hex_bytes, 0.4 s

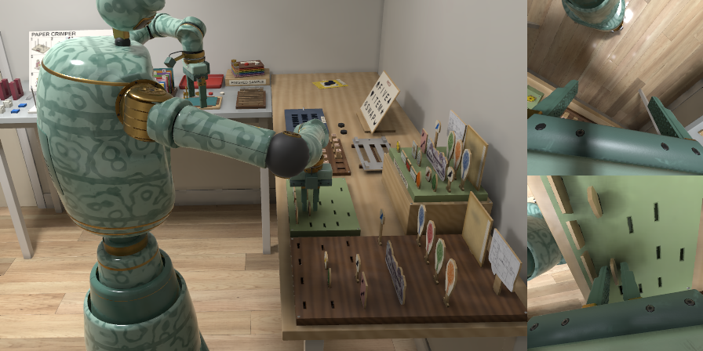R 109 722 1181, 0 100 -1, 100 0 0, 18. L -226 528 1540, 0 100 0, -42 0 91, 110. Base. Camera 748, -1 47 88, 100 2 0

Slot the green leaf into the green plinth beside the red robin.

6B4818772800800800D60800800800800800800000800800800
